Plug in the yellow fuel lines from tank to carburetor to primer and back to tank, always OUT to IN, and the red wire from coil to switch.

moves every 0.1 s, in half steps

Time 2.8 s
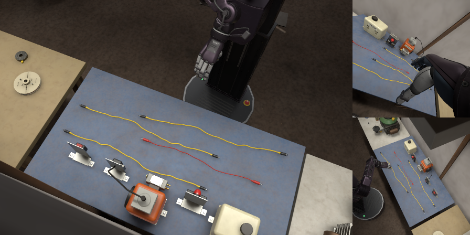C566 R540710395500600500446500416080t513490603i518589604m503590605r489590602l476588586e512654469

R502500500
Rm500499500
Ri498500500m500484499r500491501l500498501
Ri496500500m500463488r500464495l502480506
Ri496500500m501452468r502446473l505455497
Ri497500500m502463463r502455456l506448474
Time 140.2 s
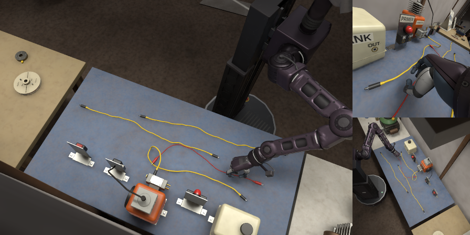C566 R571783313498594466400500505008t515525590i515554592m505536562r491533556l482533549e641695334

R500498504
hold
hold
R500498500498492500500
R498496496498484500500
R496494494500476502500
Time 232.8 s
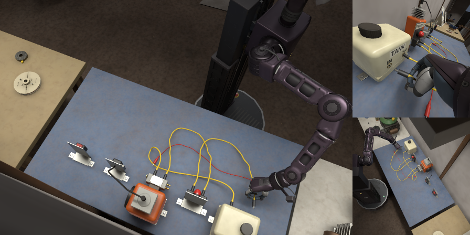C566 R586781291491591460402500521000t515530590i516546592m506537555r492535549l482534544e636698350

R498504500500524500500
R498502502500518500500
R498502502502514500500
hold
hold
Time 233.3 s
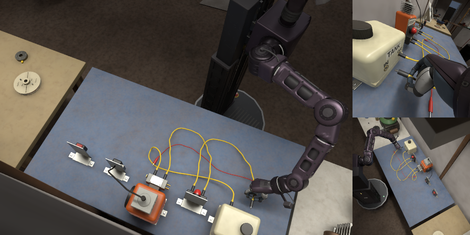C566 R585782290484592463408500539000t515530590i516546592m506537555r492535549l482534544e634701347

hold
R498502498502504498500
R496506494504508498500
R493510490506510498500
R493510488506510498500
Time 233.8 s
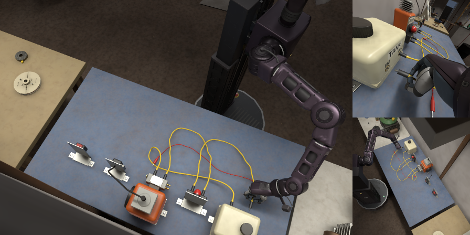C566 R584783289484593466409500542000t515530590i516546592m506537555r492535549l482534544e632703345

R493508486
R493504488500502498500e489516491
R496500492e500518496
R498498494500500500500
R498498496
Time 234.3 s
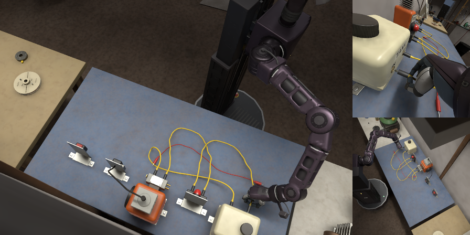C566 R583785286484594469411500546000t515530590i516546592m506537555r492535549l482534544e629707343

R496498496
R498498494
R498498494
R498498494t501504498r499501499
R496498494t501505498i501495498
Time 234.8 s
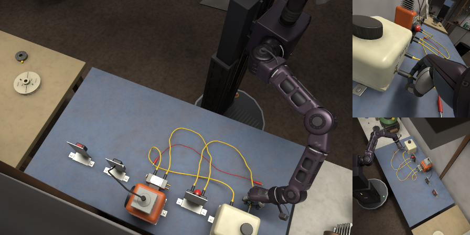C566 R582785284484594469411500546000t514530590i516546592m506537555r492535549l482534544e628708342

Rt502506498i501494497m500500499l500501499e502510500
R498498496t502507497i501493496r500501499
Rm500501498r500501498l500501499
Rt503508496i502492495
Rt503509495i502490494
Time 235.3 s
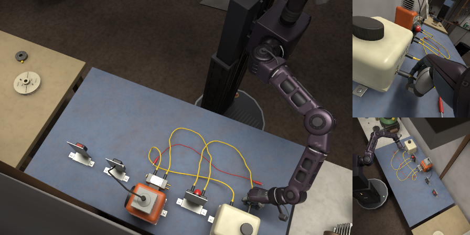C566 R582785284484594469411500546000t513531590i516546592m506538553r491536547l482535543e628710342

R500500496t503512493i503487492
R500500492t503513493
R499500488
R497498486t503513493
R497498484
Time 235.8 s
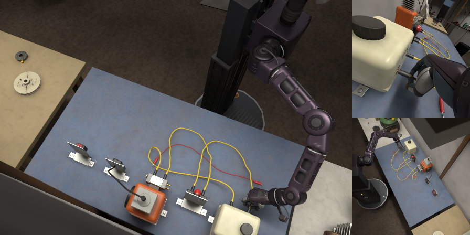C566 R582785283484594469411500546000t513532590i516546592m506538553r491536547l482535543e627711341

R497498482
R497500486
R497500484
hold
R497500484
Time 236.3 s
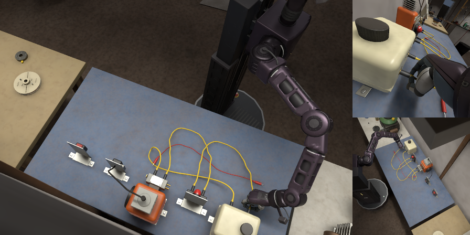C566 R582785282484594469411500546000t512533589i515547592m506538553r491536547l482535543e626712341

hold
hold
R500500492t505510495
R502500498i503487492
R504500502
R504500506t504509496i503488493
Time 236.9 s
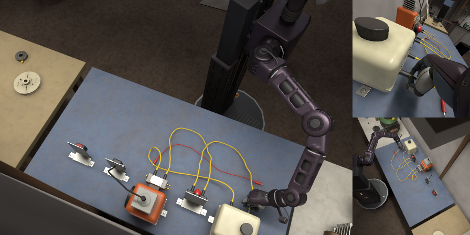C566 R582785282484594469411500546000t513533589i515547592m506538553r491536547l482535543e627711341

R504498506
R504498504
Rt502505497i502493495m500499502r500500501l500499501
Rt501498499i500501498m500498506r500498503l500499502
Rt500493501i499507499m500499506r500498507l500499504
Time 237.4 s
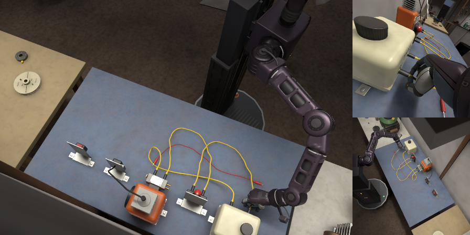C566 R582785282484594469411500546000t515531589i516548591m506537556r491535549l481534544e628710342

Rt500492501i499508500m500499507r500499504l501498505
Ri499507500r500500502l501499504
Rt500497500i499503500r500500502l501499502
Rl500500502
R500496504i500499500
R503476510r500500502
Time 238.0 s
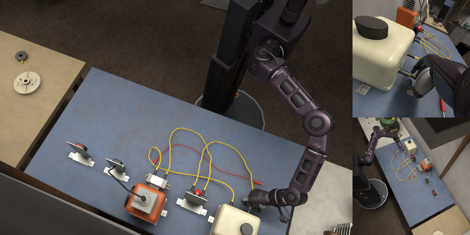C566 R583785282484594469411500546009t514524590i515555591m506536562r491534554l482533550e628710342

R505454518
R510442541500502500500
R510442566500506500500
R482458577500516500500
R453478581500526500500
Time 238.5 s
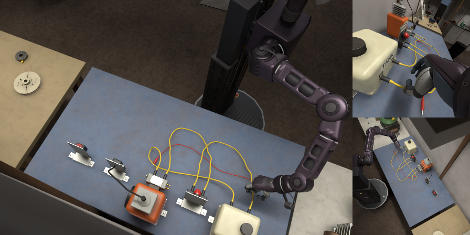C566 R584773292483594469412500548008t514524590i515554591m506536562r491534556l482533550e635696349

R432494578502530500500
R426498574502532500500
R424498575500534500500
R424500575500534500500
R424502575500534500500
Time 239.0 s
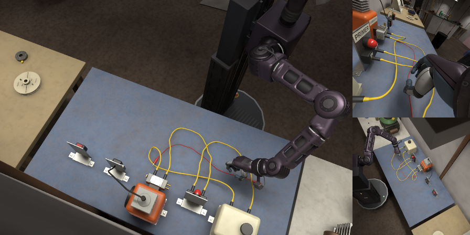C566 R563772315475594476432501573008t514524590i515554591m506536562r491534556l482533550e629691347

R424504575500534500500
R424512573500534500500
R426520572502532500500
R428524570502532500500
R428526570500532502500
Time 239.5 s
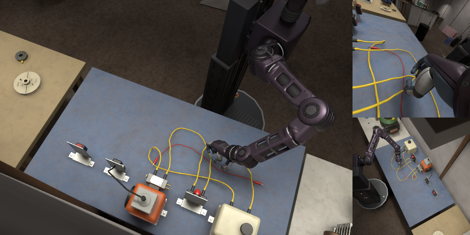C566 R543776335470594485458500591008t514524590i515554591m506536562r491534556l482533550e614692340

R430524568500530502500
R432524566500530500500
R441520558500526500500
R451516547500522500500
R462512538500516500500
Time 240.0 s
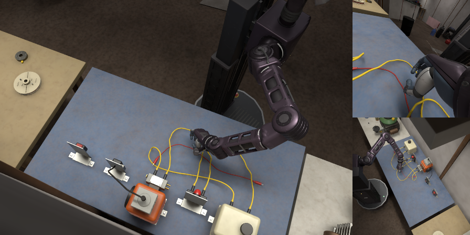C566 R526782351467594494482500598008t514524590i515554591m506536562r491534556l482533550e595696334

R474508528500512500500
R489504515
hold
hold
hold
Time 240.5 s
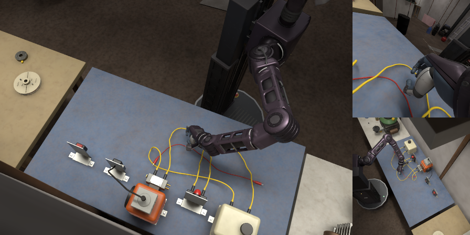C566 R522784354466594495488500599008t514524590i515554591m506536562r491534556l482533550e591698334

hold
hold
R488512499498502506500t500501500i500499500
R474526496499502512500t501504499i501496499m500501499r500500498l501500498
R464536494499504516500t500501500i500499500m500501501r500499500l501500500
R460542494497504518500t500504499i500497499m500500499r500500499l500500499
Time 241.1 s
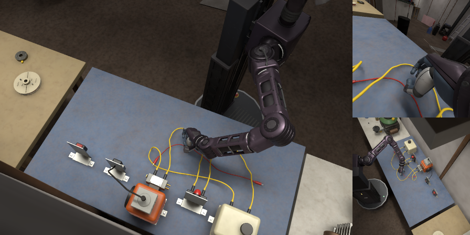C566 R517789353459591496489500599005t515526590i515552591m506537561r492534555l482533549e589705332

R468544496499504514500t500499500i500500501m500500501r500500501l500500501
R480540499498502508500t500502499i500497499m500500499r500500499l500500499
R492530500t500499501i500501501m499500501r500500501l500500501
R498522502
R500512502
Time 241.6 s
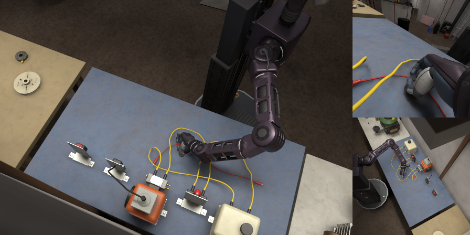C566 R511798353453588496491500600004t515527590i515552591m505536562r492534555l482533550e586716332

hold
hold
Rt500504500i500496500
hold
Ri500495500
R502500500t500503500i501495500
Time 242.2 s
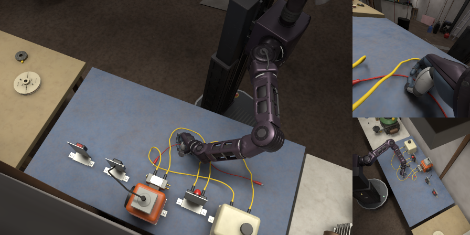C566 R511799353453588496491500600000t515530590i515549591m505536562r492534556l482533550e585717332

hold
Rt499503500i500496500
Ri500496500
Rt499503501
Rt500503500i501496499
Rt500504500i501495498
Rt500504500i501495498
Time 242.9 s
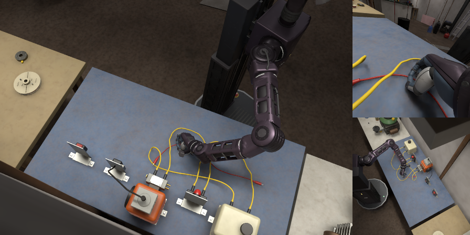C566 R512799353453588495491500600000t515533591i516544592m505536562r492534556l482533550e586717332

Rt499501499i500498498
Rt500504497i501495496m500500499r500500499l500500499
Rt500507496i501492495m501500497r500500497l501500498
R502500502
R514494503500498500500m500500497l501500498
R530490504500494500500m500500497r500500498l501500498
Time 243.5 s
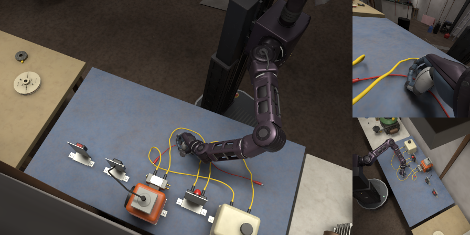C566 R513798353453588495490500599000t517533591i518543592m505536559r492534553l483533548e587716332

R549484507500492500500t499507496i499494495r500500498
R563482508500490500500t498505498i498496497m500500497r500500498l500500498
R569484510500488502500t498504498r500500498l500500498
R571488510500488500500m500501498r500501498
R567488510500488500500m500501500l500501499
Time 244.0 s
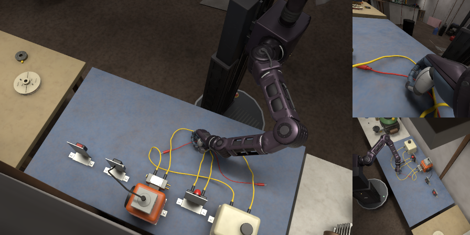C566 R530794354454588490480501598000t515533591i516544592m505537555r492534550l482533545e602710333

R559490509500490500500
R549492507502492500500m500500501
R534494506502494500500i501496497
R518498503t500501499i500499498m500500502r500500501l500500501
R506500502t500495499i500506499m500499504r500499504l501499502
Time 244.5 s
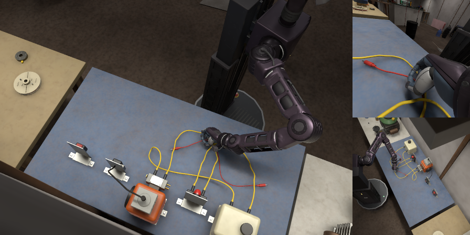C566 R540793355454588488474500597000t515533591i516544592m505537557r492535550l482534545e613707336

Rt500492500i499510500m500500504r500499503l500499505
Rt500492500i499510500m500501503
Rm500500502r500500502
Rm500500503
Rr500500502
